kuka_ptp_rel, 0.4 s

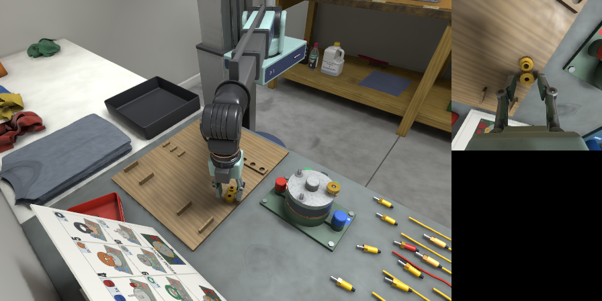R joints 59 94 168 168 0 -94 1, 454 -682 42, 0 1 -100, 87 50 0, 42. Torso joints 546. Camera 762 -977 581, -53 51 -68, 73 68 -6

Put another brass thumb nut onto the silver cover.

PTP_REL {A1 0.03, A2 -0.34, A3 0.0, A4 0.0, A5 0.00, A6 0.34, A7 -0.03}
